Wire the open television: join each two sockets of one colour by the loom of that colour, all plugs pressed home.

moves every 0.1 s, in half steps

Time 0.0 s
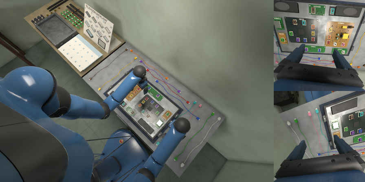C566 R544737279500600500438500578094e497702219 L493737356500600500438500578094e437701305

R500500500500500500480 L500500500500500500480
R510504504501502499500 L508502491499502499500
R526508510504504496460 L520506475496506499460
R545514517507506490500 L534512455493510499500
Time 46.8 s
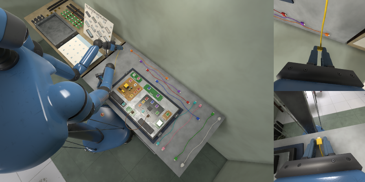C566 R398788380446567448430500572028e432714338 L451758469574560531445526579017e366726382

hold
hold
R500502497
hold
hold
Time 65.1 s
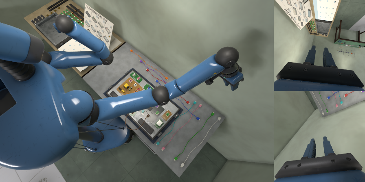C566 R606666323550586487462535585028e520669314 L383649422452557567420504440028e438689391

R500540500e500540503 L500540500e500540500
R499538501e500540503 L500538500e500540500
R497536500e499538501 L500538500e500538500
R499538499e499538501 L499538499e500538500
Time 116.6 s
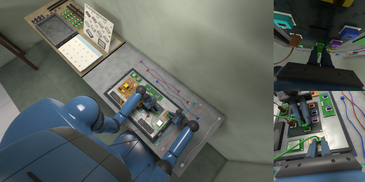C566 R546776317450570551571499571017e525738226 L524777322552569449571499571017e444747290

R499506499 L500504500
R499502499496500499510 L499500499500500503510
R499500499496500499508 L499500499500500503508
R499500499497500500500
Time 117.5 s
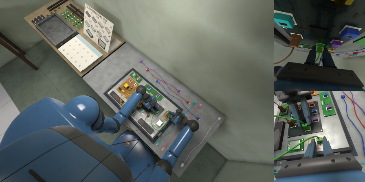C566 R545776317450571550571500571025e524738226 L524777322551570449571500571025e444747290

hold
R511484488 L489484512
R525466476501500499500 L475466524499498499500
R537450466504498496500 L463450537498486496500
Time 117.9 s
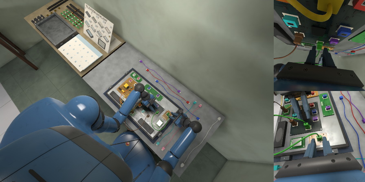C566 R549771313450571550571499571025e525738225 L520772325552569450569500572025e444747291

R545436457507496495500 L456436544495474493500
R549422453510496493500 L455422548491466492500
R552418453511494488503 L464414551488462492503
R557432462512496487500 L499414551483468498500
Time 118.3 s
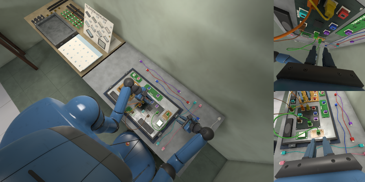C566 R560754303454570554568488573025e529738222 L512754336568563461548502588025e442747290

R561452475512498484500 L540418548477476504500
R565474486511498483500 L574434541475484509500
R568490492509500481500 L593454532474490517500
R569500496508502480500 L603470516473494521500
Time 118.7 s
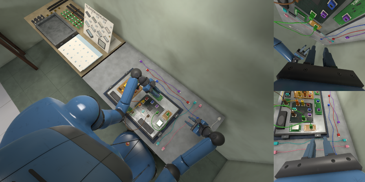C566 R575749300463572559565474572028e535736221 L529741344566561457537524590028e452744307

R571504497508502480500 L606482500473496527500
R576506497508504477500 L605494483471496531500
R578510498509504476500 L602506466472496536500
R582512497507504474500 L594516448475496539500
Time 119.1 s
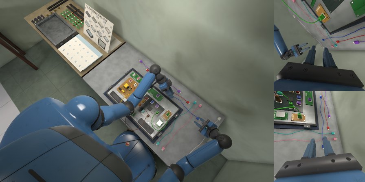C566 R589751299475573564561460569028e540733221 L549740341553565446527547584028e470735318

R580512495505506474500 L587520433476496541500
R579510491505506474500 L576524421478496542500
R577506490505506474500 L566524414480498542500
R575504487503506473500 L559522407485498543500
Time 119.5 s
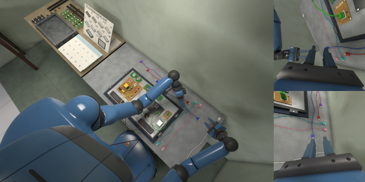C566 R609753297494574567554445564028e545731220 L568745322530569434504568573028e485728317

R572502484503506473500 L551520403488498543500
R570500480502506474500 L544518399490498543500
R567498478502506474500 L538514397493498543500
R566496476502504474500 L533510394496498543500
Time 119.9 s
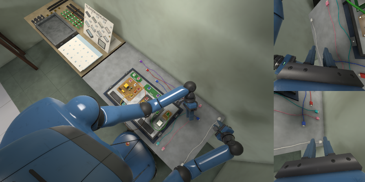C566 R624753293511572568544435561028e548729219 L577749299507571430480570569028e499720311

R564494475500504476500 L527508394497498544500
R554494477501504479500 L518504404500498538500
R546494480499502483500 L512500419501498531500
R533496485501502487500 L508498439501500523500
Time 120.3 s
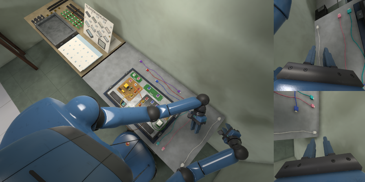C566 R636752288523570568535429561028e551728217 L581750279488570430460561569028e509712302

R524496489500502492500 L503498459501500517500
R511498494500500494500 L501498479
R503498500500500497500
hold
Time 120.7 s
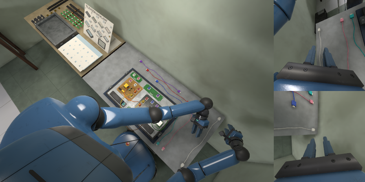C566 R638752287525569568533428561028e551727216 L581750275484570430457559569028e512709299

L499500501500500500500
R499498499
hold
hold
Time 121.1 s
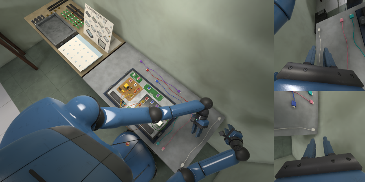C566 R638752287526569568533428561028e551728216 L581750275484570430457559569028e512709299

hold
R500500500
R500508500e501508501 L500508500e500510500
R500522500e500522500 L500522500e500524500
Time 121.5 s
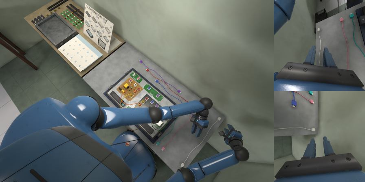C566 R638753287526569568533428561028e551728216 L581751275484570430457559569028e513709299

R500538500e500536500 L500538500e500538500
R500548500e500542500 L500548500e500544500
R500552500e499544499 L500552500e500544500
R500548500e500542500 L500548500e500542500
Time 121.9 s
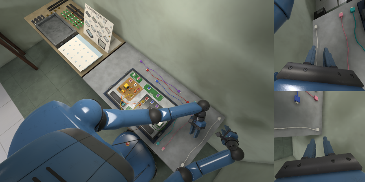C566 R638764287525569568533428561028e551737216 L581762275484570430457559569028e512718299

R499542499e500542500 L500542500e500542500
R499538499e500542500 L500538500e500542500
R500540500e500542500 L499540499e500544500
R500538500e501540501 L499538499e499544499
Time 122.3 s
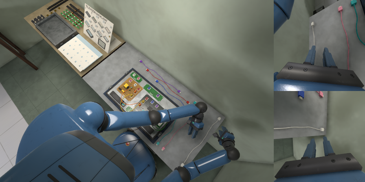C566 R638772287526569568533428561028e551747216 L581770275484570430457559569028e513727299

R499528501e501538501 L500530500e500542500
R499514501e501526501 L500514500e500528500
hold
hold
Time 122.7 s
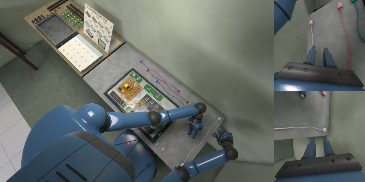C566 R638776287526569568533428561028e551752217 L581774275484570430457559569028e512733299

hold
L499502501
L500502500
R505494494498498496500 L497502486502498504500
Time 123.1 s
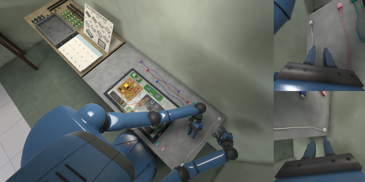C566 R638776287526569568533428561028e551752217 L581775275484570430457559569028e512733299

R514484488498496490500 L494504465503498511500
R522474479498492485500 L489510441506496520500
R527466471496488477500 L484512420511496526500
R527458462495486473500 L478516409514494532500
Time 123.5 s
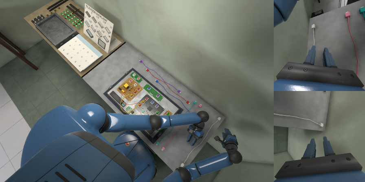C566 R643770282530567568518426565028e553751215 L578777260474571434446546571028e514733293

R521452457495486470500 L474516402515492533500
R511448444495484468500 L466516401520492535500
R497448429495482468500 L462512405524492536500
R493452425496482472500 L464508421524494533500
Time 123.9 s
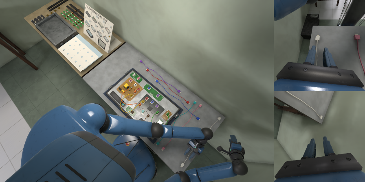C566 R645759268537562570492427568028e552753209 L571780240459572444433517572028e516731280

R489462430498484479500 L472502439519494526500
R489472444498488485500 L481498458515496519500
R491482459497490489500 L486498474510498512500
R496488477 L491498486505498507500
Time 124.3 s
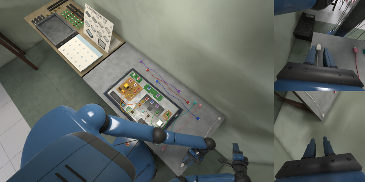C566 R643753257537559572478431568028e551755203 L567780231450571450430501571028e518726272

R498494493
R500498500500500500500 L500498500500500500500
hold
R500500500
hold
